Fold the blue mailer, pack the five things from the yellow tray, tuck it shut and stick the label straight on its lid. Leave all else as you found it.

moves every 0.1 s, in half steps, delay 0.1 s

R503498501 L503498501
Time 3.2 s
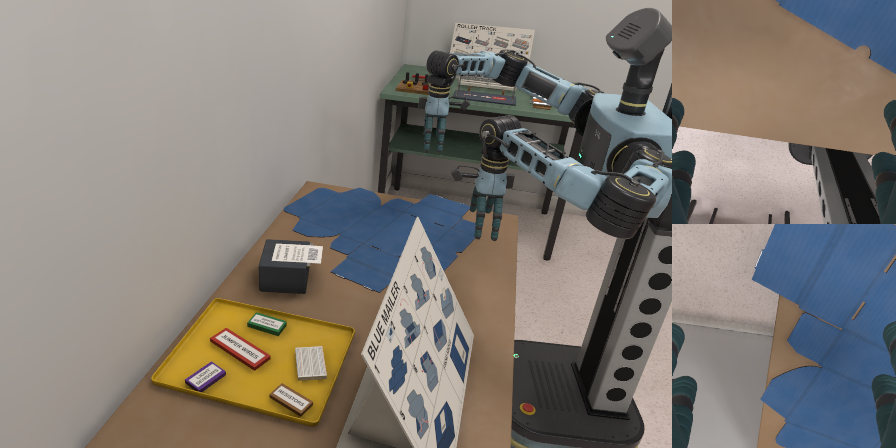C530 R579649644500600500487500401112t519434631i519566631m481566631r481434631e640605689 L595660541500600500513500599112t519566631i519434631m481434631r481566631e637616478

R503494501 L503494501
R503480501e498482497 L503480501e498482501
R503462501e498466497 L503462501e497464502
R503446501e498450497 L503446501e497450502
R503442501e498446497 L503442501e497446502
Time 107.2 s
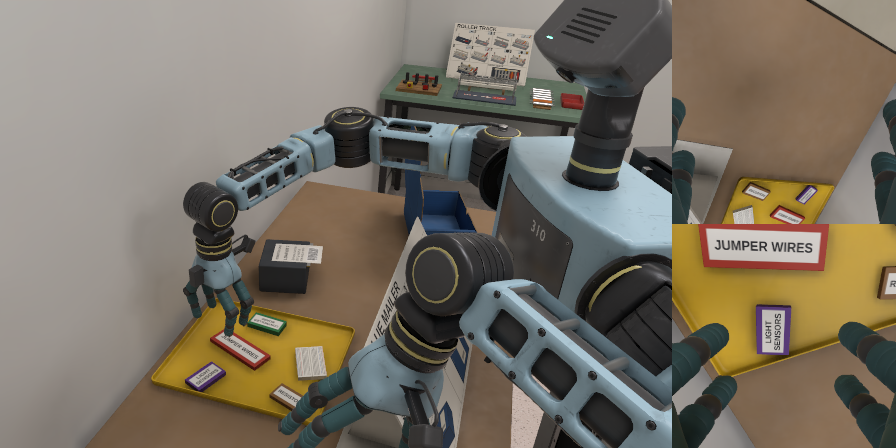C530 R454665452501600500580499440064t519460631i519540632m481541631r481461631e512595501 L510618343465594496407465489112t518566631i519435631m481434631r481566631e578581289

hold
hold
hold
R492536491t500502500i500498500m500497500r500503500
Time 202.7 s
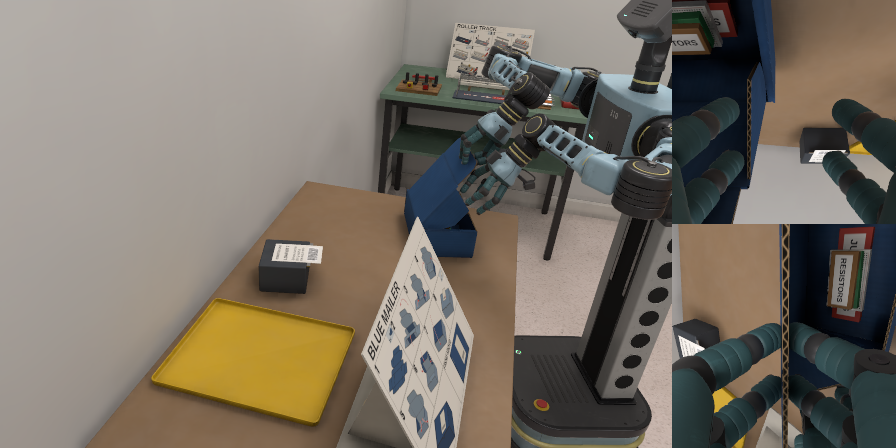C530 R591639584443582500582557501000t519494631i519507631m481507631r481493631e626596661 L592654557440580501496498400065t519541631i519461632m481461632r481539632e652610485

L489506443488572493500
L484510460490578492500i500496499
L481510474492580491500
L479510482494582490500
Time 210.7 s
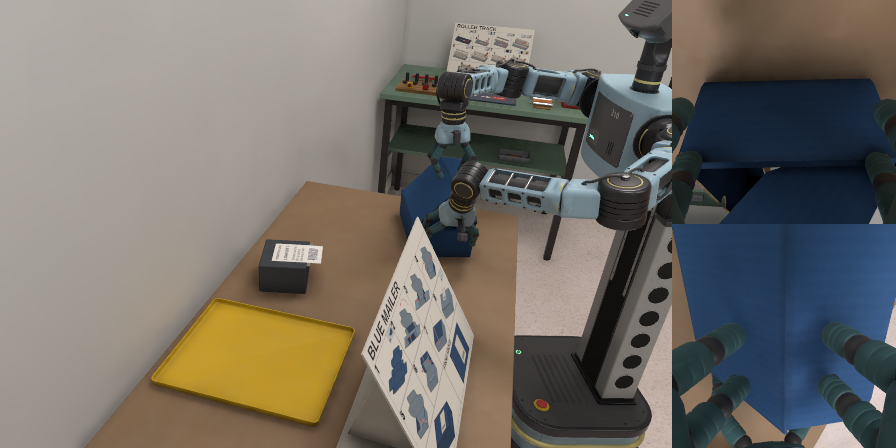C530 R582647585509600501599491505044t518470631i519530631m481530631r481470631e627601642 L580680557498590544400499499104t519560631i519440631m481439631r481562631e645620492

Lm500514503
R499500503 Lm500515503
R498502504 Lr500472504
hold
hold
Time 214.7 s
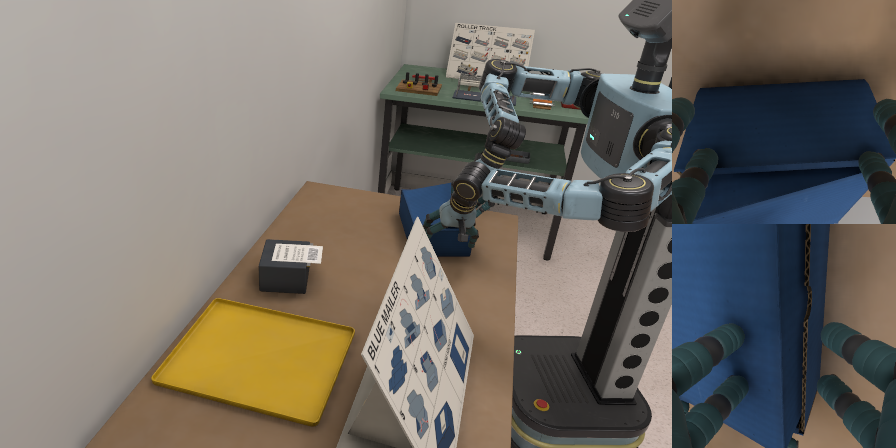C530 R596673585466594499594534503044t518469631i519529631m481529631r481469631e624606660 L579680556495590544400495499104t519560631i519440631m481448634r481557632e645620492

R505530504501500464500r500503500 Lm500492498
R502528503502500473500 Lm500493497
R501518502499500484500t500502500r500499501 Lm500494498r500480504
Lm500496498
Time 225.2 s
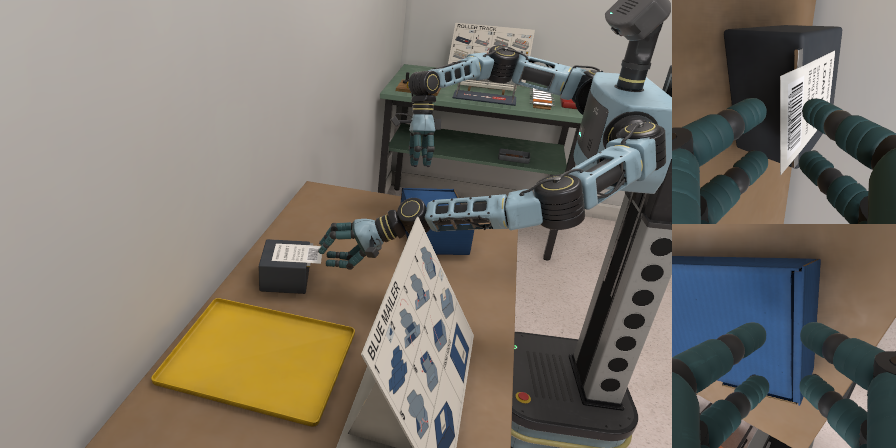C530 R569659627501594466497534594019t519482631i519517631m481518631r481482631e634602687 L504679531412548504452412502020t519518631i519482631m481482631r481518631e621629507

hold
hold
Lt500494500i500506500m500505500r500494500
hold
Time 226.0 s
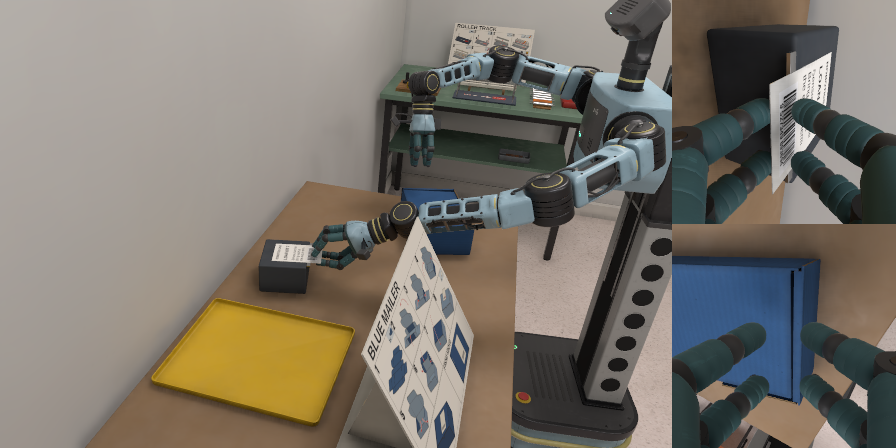C530 R569659627501594466497534594019t519482631i519517631m481518631r481482631e634602687 L499680531411545504455411502007t519511631i519488631m481487631r481512631e619630512

L503494501t500495500i500506500m500505500r500494500
L501482502t500499500m500505500
L498470501t500494497i500508496m500507497r500493496
L496460500499500498500t500487493i500519489m500518490r500482489
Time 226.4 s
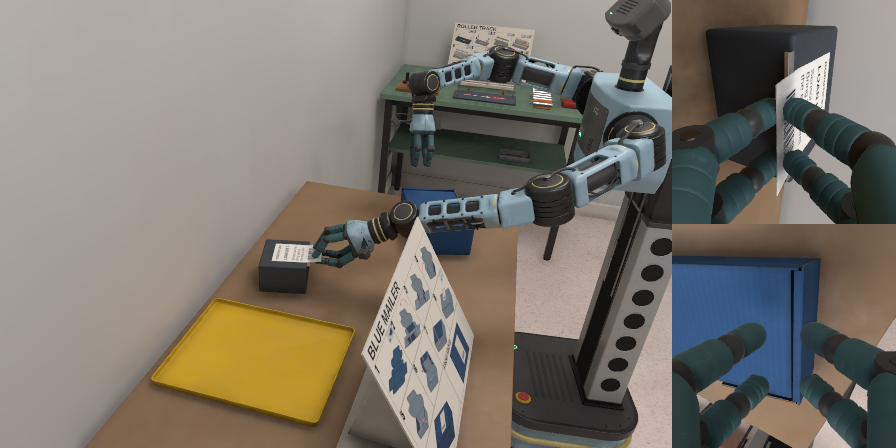C530 R569659627501594466497534594019t519482631i519517631m481518631r481482631e634602687 L499679531411545504455411502000t519507632i519492632m481492632r481507632e619629512

L494454502501500497500t500480488i500528481m500527482r500472481
L494450502500500496500t500480487i500529480m500527481r500471480
L492450503500500493500t500481488i500528481e487458513
L492444503500500493500t500481489r500472481e489456512
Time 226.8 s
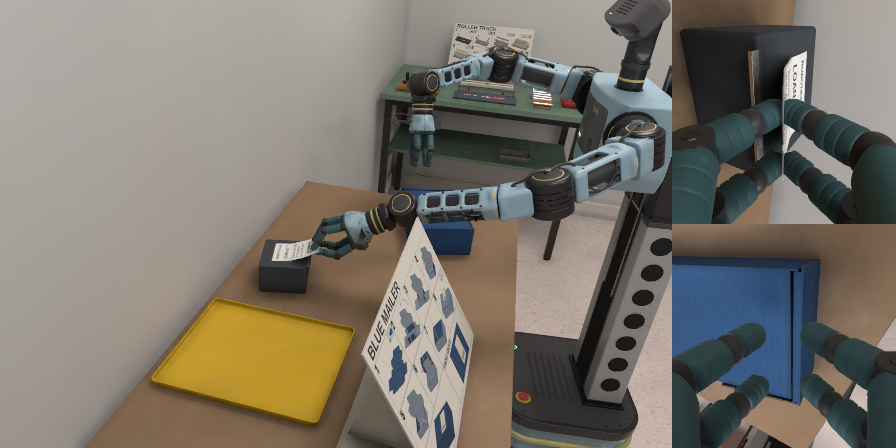C530 R569660627501594466497534594019t519482631i519517631m481518631r481482631e634602687 L497673531412547504453411502000t519505630i519494631m481495630r481505630e618625511

L495436503500500493500m500526483e487456509
L499428503
L501426502
L504442502
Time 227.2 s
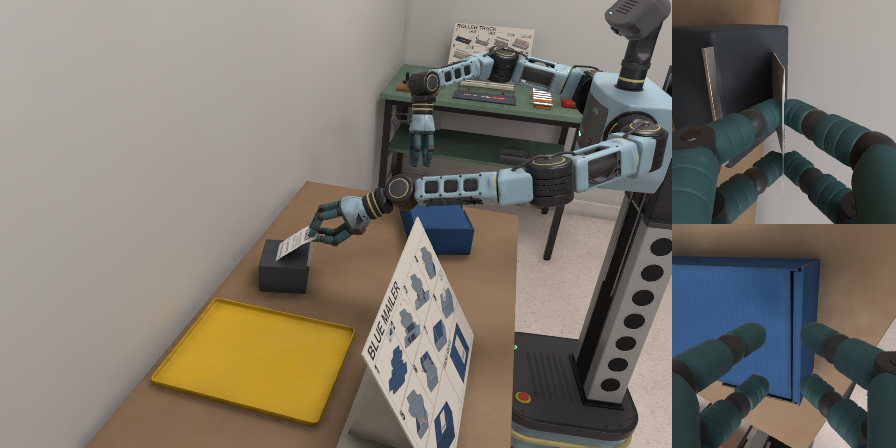C530 R569660627501594466497534594019t519482631i519517631m481518631r481482631e634602687 L496664531413550504450413502000t519505630i519494631m481495630r481505630e617618512

L504466502
hold
hold
hold
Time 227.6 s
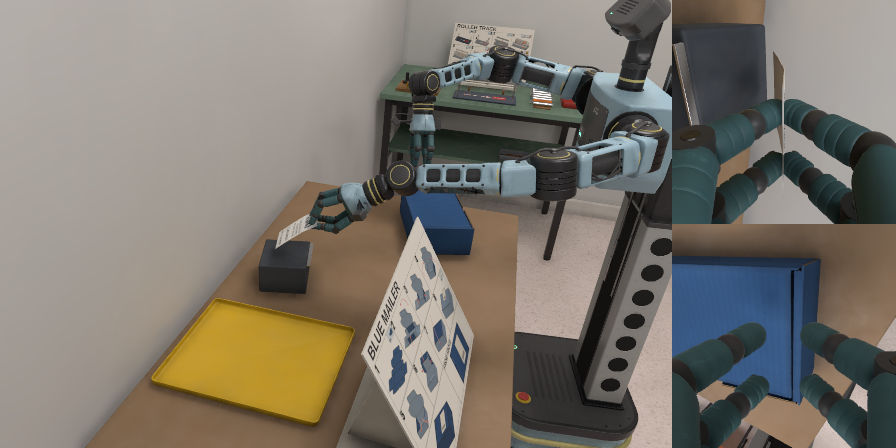C530 R569659627501594466497534594019t519482631i519517631m481518631r481482631e634602687 L496657532414550504450414502000t519505630i519494631m481495630r481505630e617615511

hold
L539492527
L573488551
L600482571498498501500
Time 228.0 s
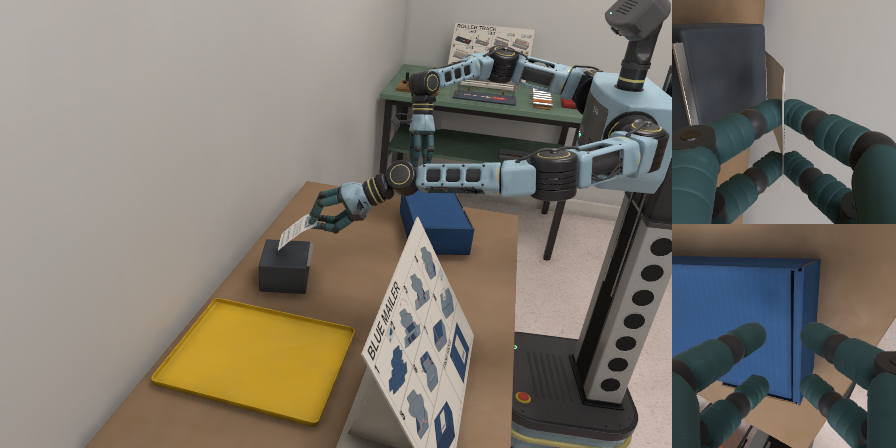C530 R569659627501594466497534594019t519482631i519517631m481518631r481482631e634602687 L496657532414550504450414502000t519505630i519494631m481495630r481505630e617615510

L612478578
L614478581500496500500
L613480584e524494470
L613484584e518494479
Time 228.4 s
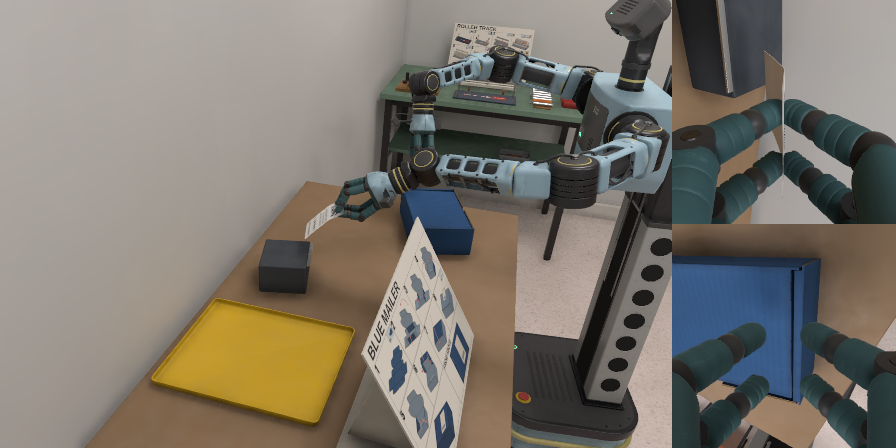C530 R569659627501594466497534594019t519482631i519517631m481518631r481482631e634602687 L513654543414550502450413502000t519505630i519494631m481495630r481505630e624614500

L615486583500498500500e510494489
L615490583500498500500e506500494
L615492583500498500500e496500505
L615496583500498500500e490502511
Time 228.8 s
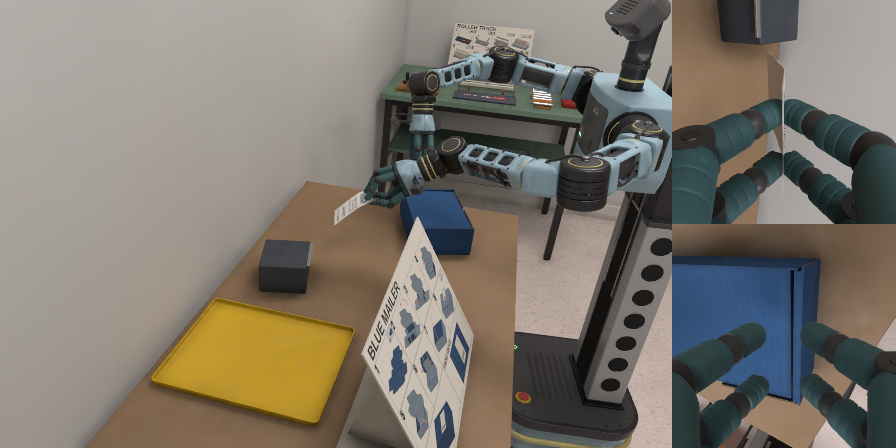C530 R569659627502594466497534594019t519482631i519517631m481518631r481482631e633602687 L531652556413550501450413501000t519505630i519494631m481495630r481505630e627613497

L615498583e482500521
L615502583500498500500
L615504583500496500500
L615508583
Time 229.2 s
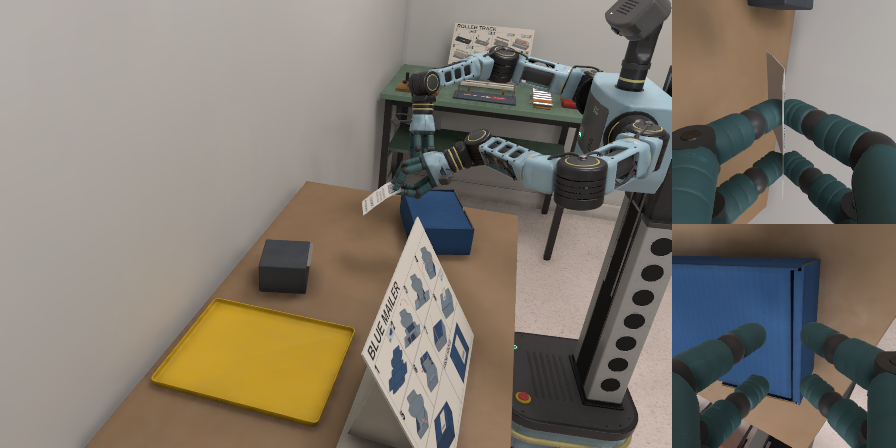C530 R569659627502594466497534594019t519482631i519517631m481518631r481482631e633602687 L546651567413550501450413501000t519505630i519494631m481495630r481505630e625613499

L615510583
L615512583499498498500
L615514583e451506586
L616514585502496499500e447484606
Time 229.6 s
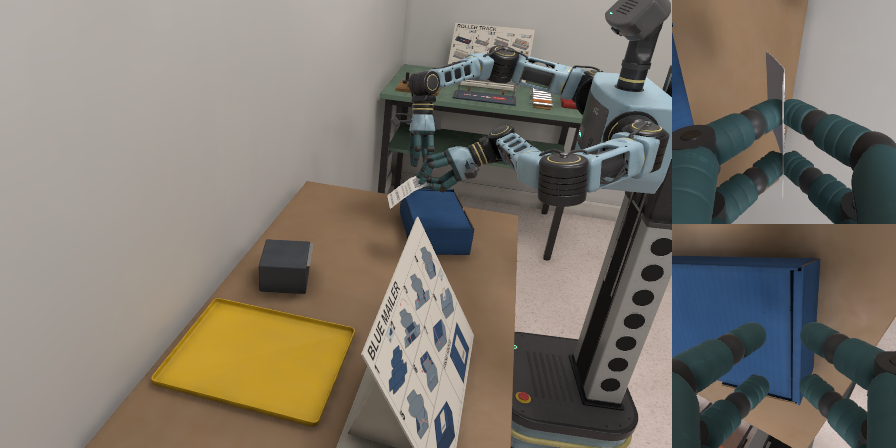C530 R569659627501594466497534594019t519482631i519517631m481518631r481482631e633602687 L566653582413550499450413500000t519505630i519494631m481495630r481505630e619616507

L610514579e449464616
L582510557500498500500e466464591
hold
hold
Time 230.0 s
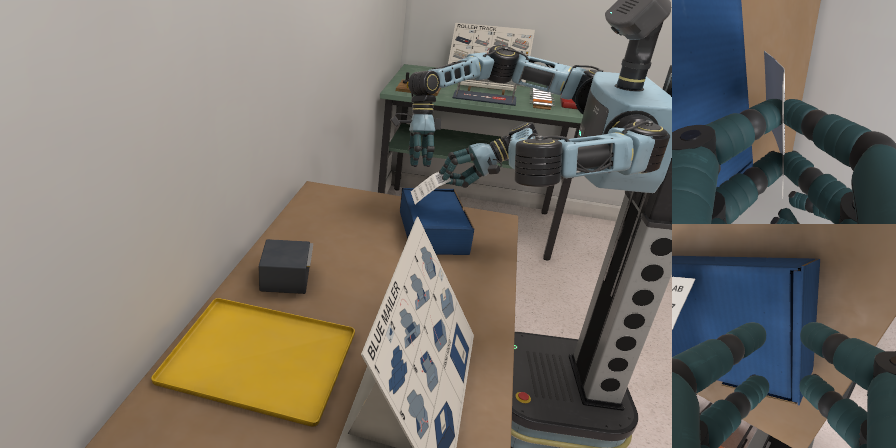C530 R569659627501594466497534594019t519482631i519517631m481518631r481482631e633602687 L581655593413550498450413498000t519505630i519494631m481495630r481505630e612612523

L508500502
hold
hold
L504516502e498496508
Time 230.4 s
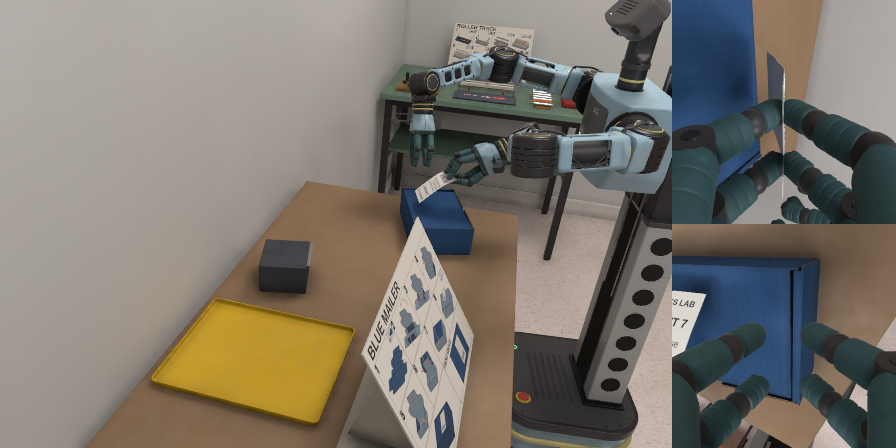C530 R569659627501594466497534594019t519482631i519517631m481518631r481482631e634602687 L585655595413550498450413499000t519505630i519494631m481495630r481505630e611611526

R504500495 L504536502e496492517
R506508468 L506550501499498498500e493486523
R506516435 L510554501500498496500e494486528
R508522409 L516554499500500488500e496484524
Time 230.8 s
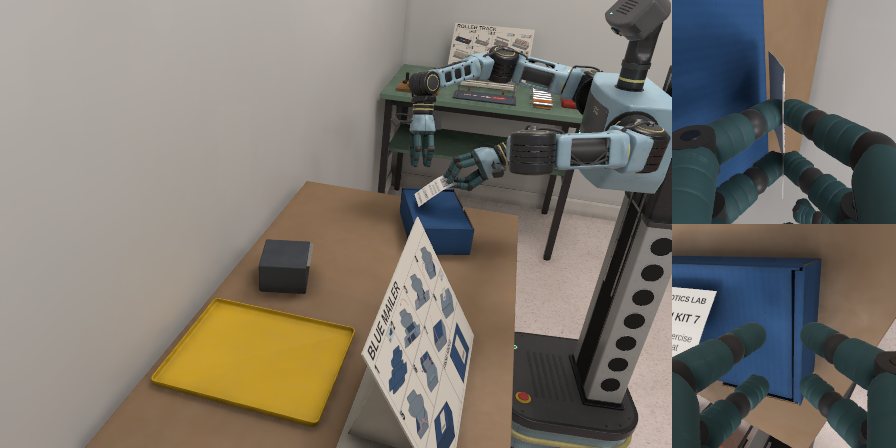C530 R569660627501594466497534594019t519482631i519517631m481518631r481482631e633602686 L585659596413550498450413499000t519505630i519494631m481495630r481505630e610610528

R510526396 L522552498501500483500e497484518
R510526394 L525552498501500476500t500482490i500529480r500472480e499494506
R510526394 L523548499502500473500
R508530395 L517534501502500477500
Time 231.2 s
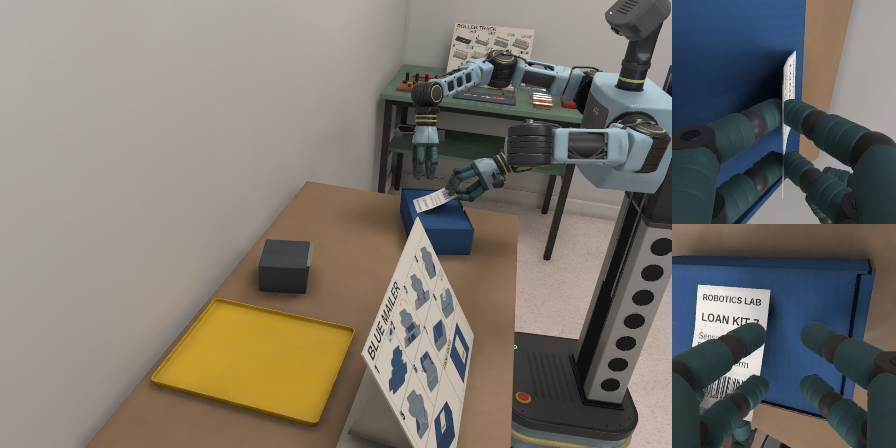C530 R570663613502594466497534594019t519482631i519517631m481518631r481482631e630604676 L588667596416555497445416498000t519505630i519494631m481495630r481505630e610608531

R509534399
R506540417 L504508500
R505542442 L503502501
R504542466
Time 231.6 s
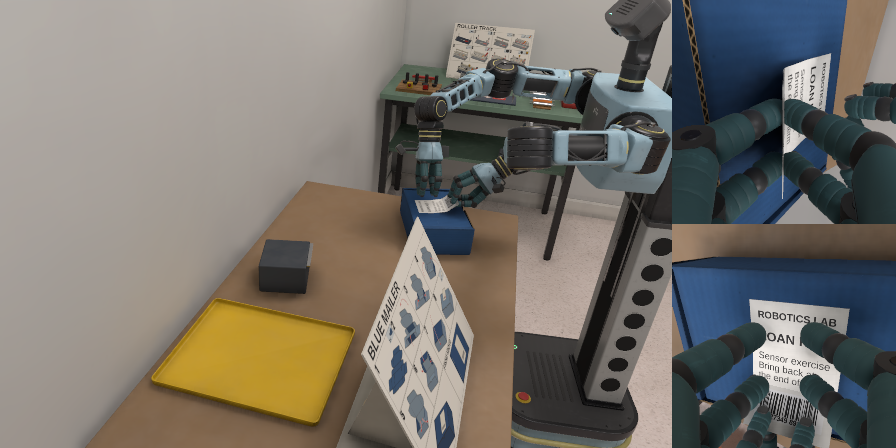C530 R571668597502594466497534594019t519482631i519517631m481518631r481482631e628608664 L590673596423564498436423498000t519505630i519495631m481495630r481505630e610609530

R503538486
R502526496
Lt500486493i500522486m500520488r500478486
L501496502t500495498i500508496m500507497r500492496
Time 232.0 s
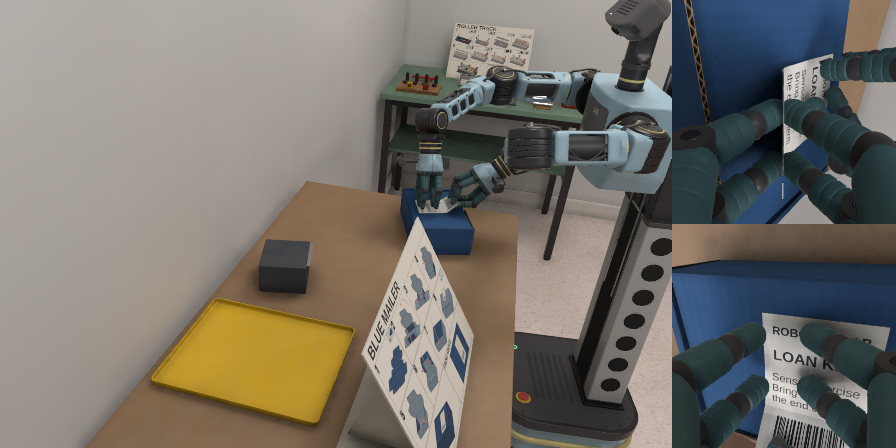C530 R571675591502594466497534594018t519482631i519517631m481515630r481482631e627611660 L590673596423564498436423498000t519505630i519495631m481495630r481505630e610609530

Ri500503501m500504502 L500496500t500501500i500499500m500499500r500501500
Rm500505502 L498494501t500503500i500497500m500497500r500503500
R503508498i500504501m500506502 L497492499t500505500i500495500m500496500r500505500
L496490500t500511500i500490500m500490500r500511500
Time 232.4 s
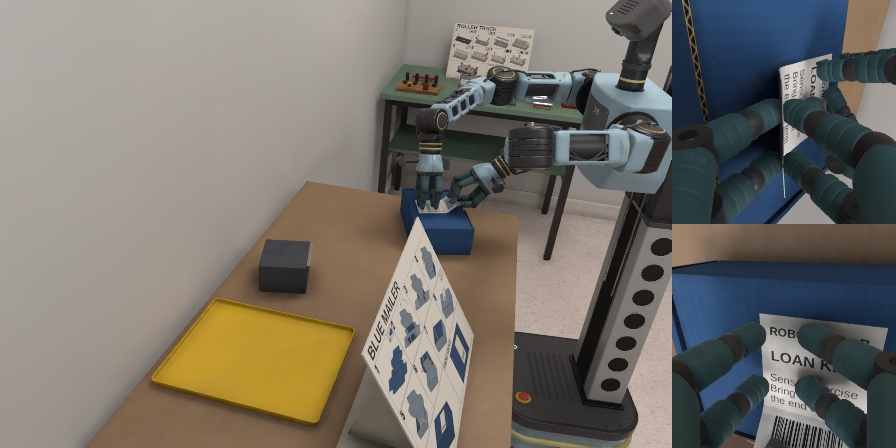C530 R571675591501594467497533594017t519482631i519516630m481515630r481482631e627611659 L590673596423564498436423498000t519506631i519492631m481492631r481507631e610609530

Ri500505502m500507503 Lt500509500i500490499r500509500
L512492500i500491499m500494500
Ri500505502m500508503 L529494501
Ri500506502m500508503 L543496501i500498499
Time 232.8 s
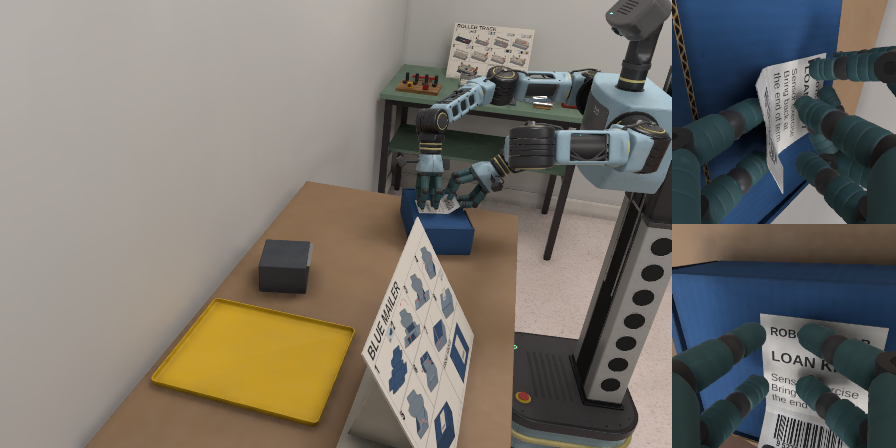C530 R571675591501594467497533594018t519482631i519516630m481515630r481482631e627611660 L589672596423564498436423498017t519516631i519482631m481484631r481515631e610608529

Rm500509503 L553496501i500500499e496488531
Rm500509502 L558498501i500501499e496480538
Ri500508503m500509502 L556498502i500502499e497470547
Rm500509502 L542498502i500502500
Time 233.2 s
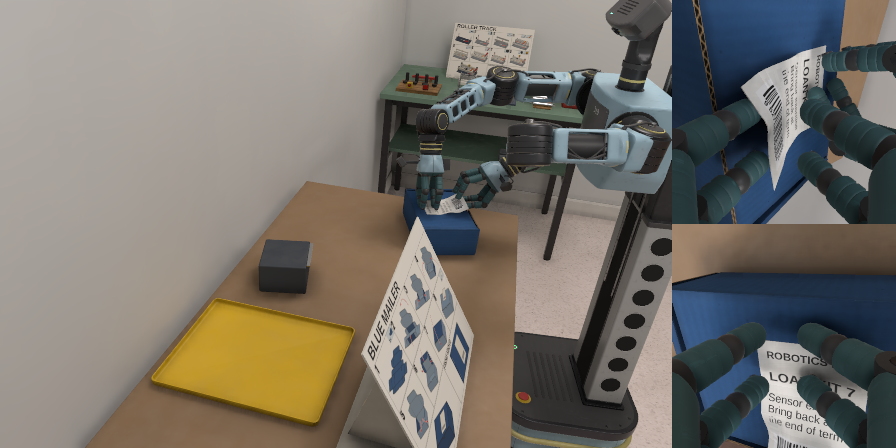C530 R571675591501594466497534594018t519482631i519516630m481516631r481482631e627611659 L596672596423564498436423498021t519517631i519480631m481483631r481517631e609607533

Ri500508503m500509502 Lt500500501i500503501
Ri500509503m500509502
Rm500510502
hold
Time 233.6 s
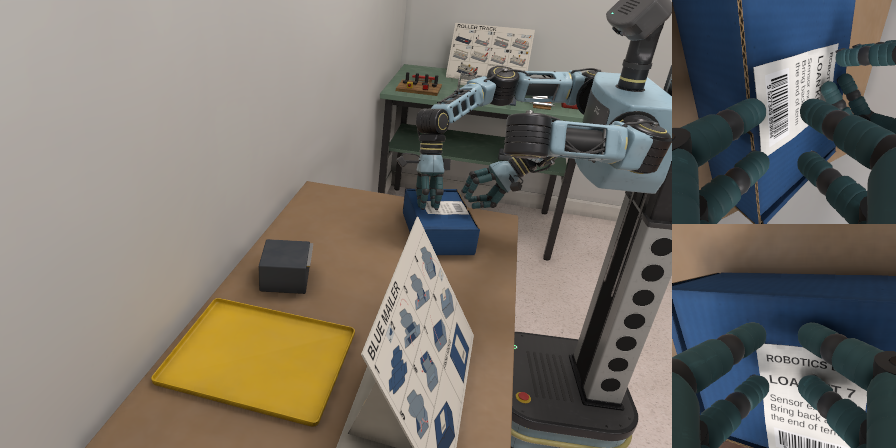C530 R571675591501594466497534594018t519482631i519516631m481517631r481482631e627611659 L601672596423564498436423498019t519517631i519482631m481483631r481517631e609605537

Ri500510503
hold
hold
Ri500511503 L498502501
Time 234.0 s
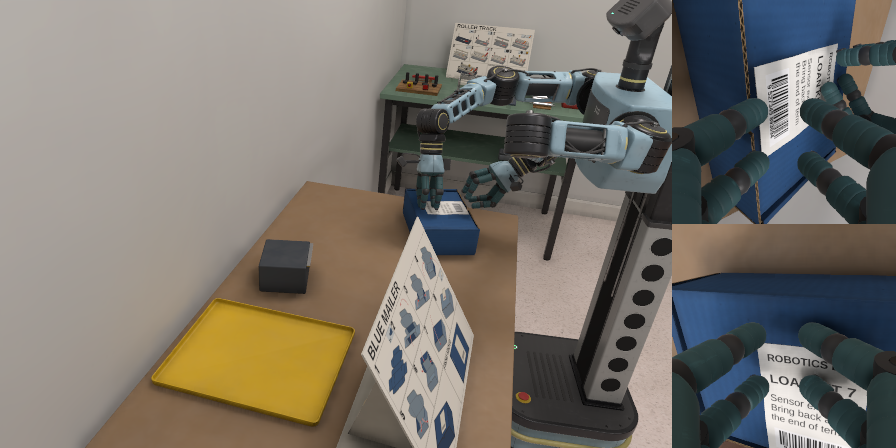C530 R571675591501594466497534594018t519482631i519516631m481518631r481482631e627611659 L601671596423564498436423498018t519517631i519483631m481483631r481517631e609605537

hold
hold
Ri500512503m500510503
hold
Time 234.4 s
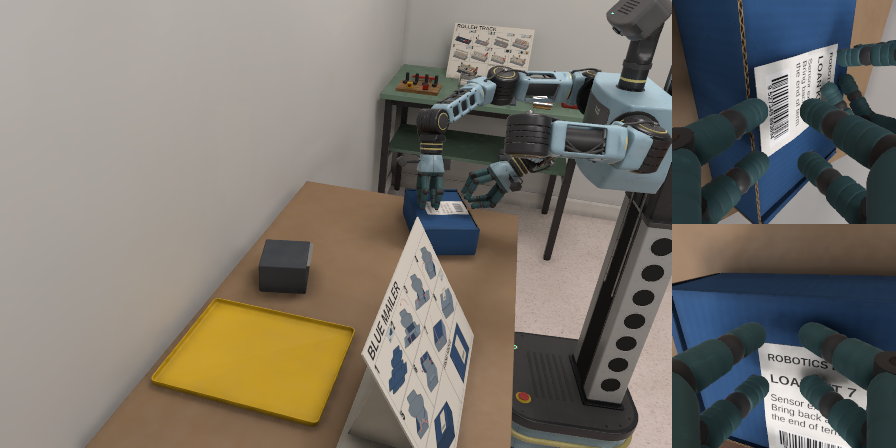C530 R571675591501594466497534594018t519482631i519516631m481518631r481482631e627611659 L601672596423564498436423498018t519517631i519483631m481483631r481517631e609605537

hold
R500486504i500513503 L506484501499498484500t500503500i500497500m500497501r500503501
R502464511t500494500i500519502m500516502r500494500e501476509 L507472500499496469500
R508448545503500501500t500485500i500530499m500526499r500485500e501462542 L503466501501496457500m500497500r500503500
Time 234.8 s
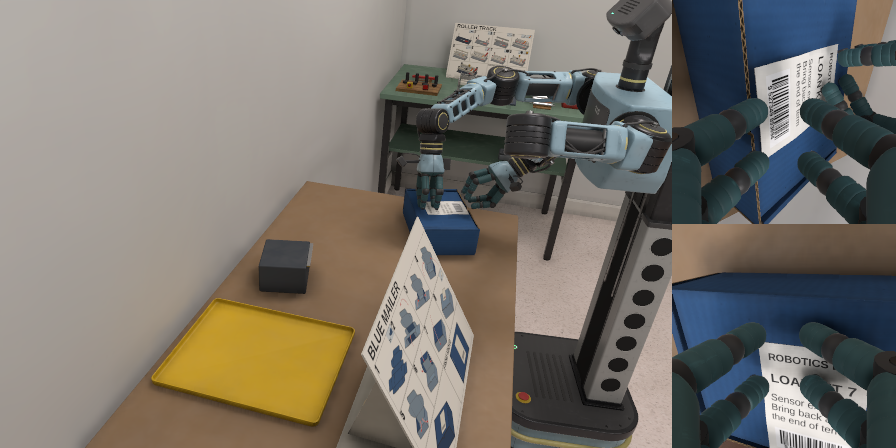C530 R571674591501594466497534594020t519482631i519518631m481519632r481482631e627611659 L601671596424565498435424498019t519517632i519483631m481483631r481517631e609605536

R515440583507500500500i500518498m500514498e509448573 L497470499502496451500
R521442615510500501500i500503498m500503498 L484478501504498450500
R522444631512498500500i500493499m500495499r500495500 L472488501504500450500
R521446636512498500500i500492500 L460496500504500450500
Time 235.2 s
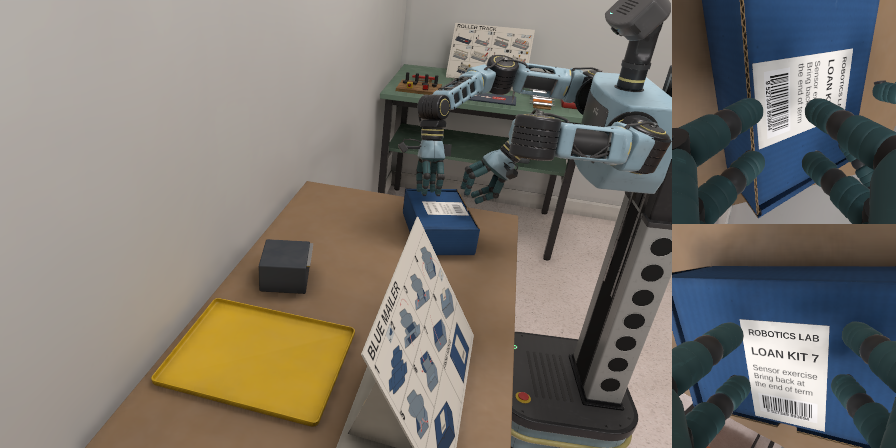C530 R572666600500595469497531595057t519468631i519541631m481538631r481469631e628604669 L601667596443582496418443496024t519520632i519480631m481480631r481520631e611602528

R521446636513498499500 L456500498504500450500
R523448635513498499500e537462583 L456506498504500450500
R523446635513498499500 L460512497504500450500
R523446635513498499500 L466524498505500452500
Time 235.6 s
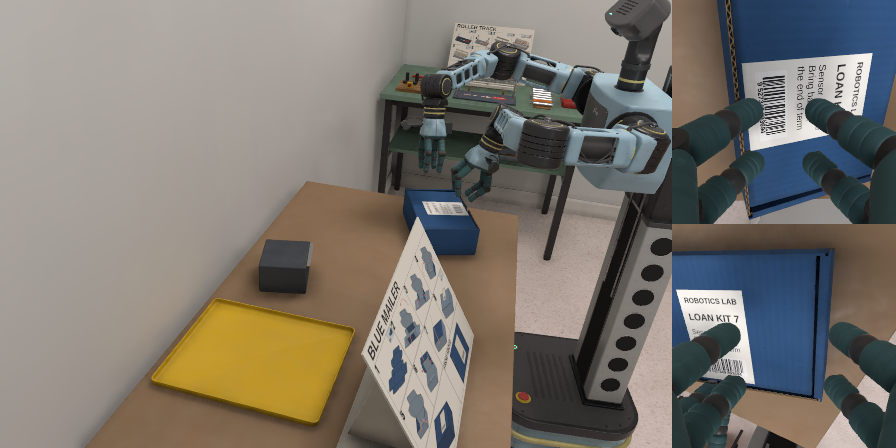C530 R575658622500597475496525597050t519467631i519534631m481534631r481467631e634598685 L595668595468595497405468495024t519520632i519480631m481480631r481520631e613603521

R521450629513498499500 L473534498505500456500
R516464595 L483540499504500469500
R511478555 L490540499503500482500
R507490522503498498500 L496536498500500493500
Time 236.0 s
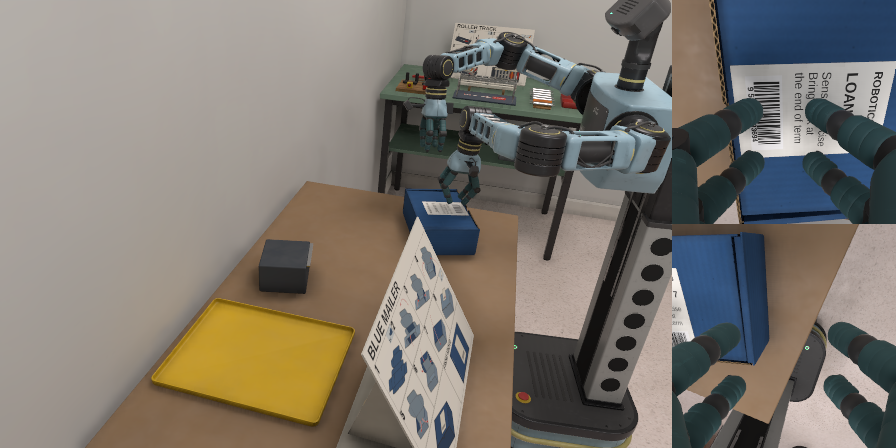C530 R578651642500598481495519598050t519467631i519533631m481534631r481467631e641593697 L590672595493600500400493495024t519520632i519480631m481480631r481520631e612608522

L501532497
L502522499
L502512499
hold
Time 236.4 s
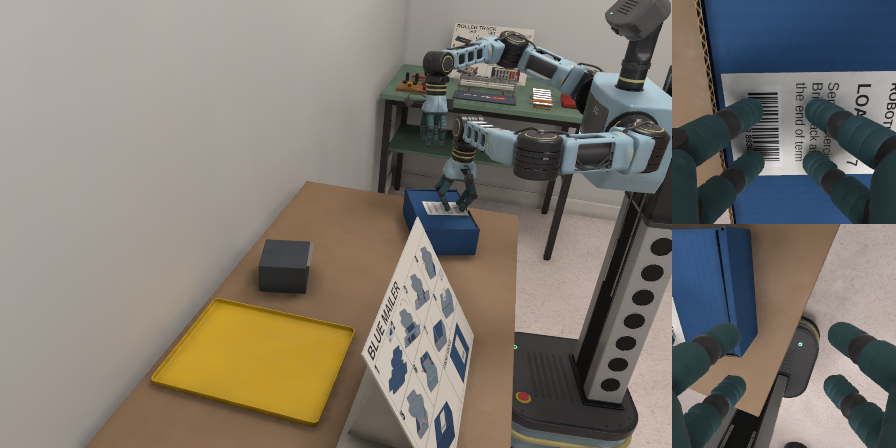C530 R579649644501598482494518598050t519467631i519533631m481534631r481467631e642593698 L590677595496600500400496495024t519520631i519480631m481480631r481520631e612610522

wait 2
Lm500500501
Lt500500499
R497500499
R496500498
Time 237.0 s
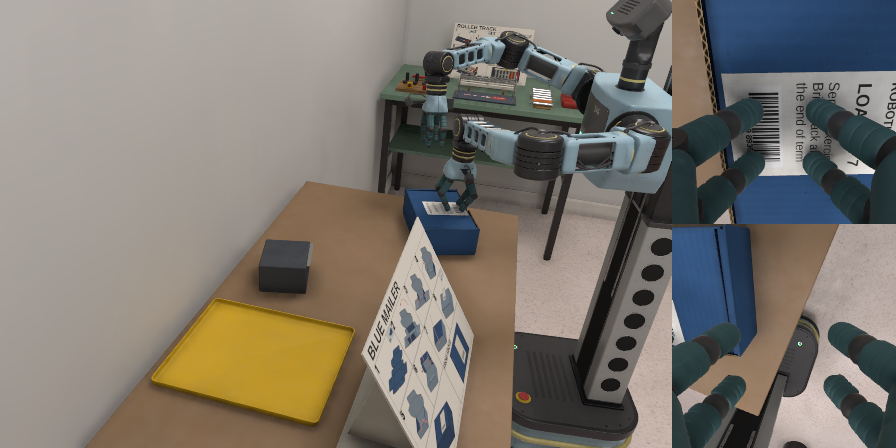C530 R579650645501598482494518598050t519467631i519533631m481534631r481467631e642593697 L590677595496600499400496495024t519520631i519480631m481480631r481520631e612610523

Li500499501
Lt500500501
Li500498501
hold
Lm500499501
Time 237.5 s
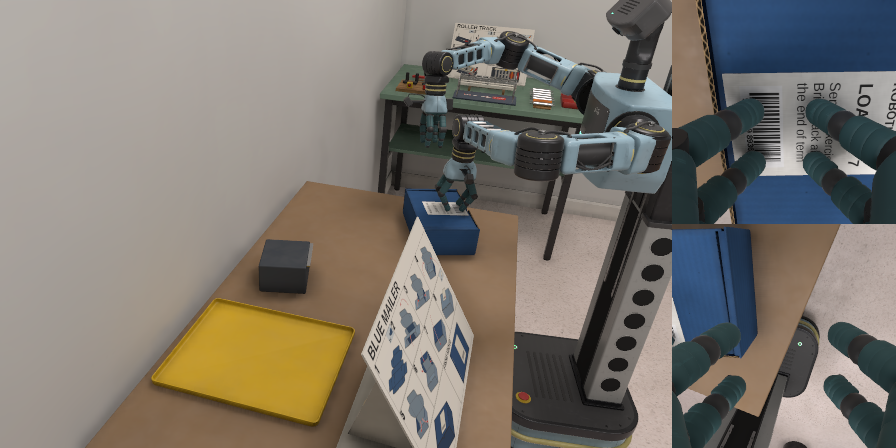C530 R578650644501598482494518598050t519467631i519533631m481534631r481467631e641593697 L590677595496600500400496495023t519520631i519480631m481480631r481520631e612610522

L502498499
L502476499i500498501
L508456478t500514500i500484501m500485501r500512500
L518440443499500506500t500522500i500478500m500477500r500520501e524466444
L530438407500500507500t500518499i500482499m500481499r500519500
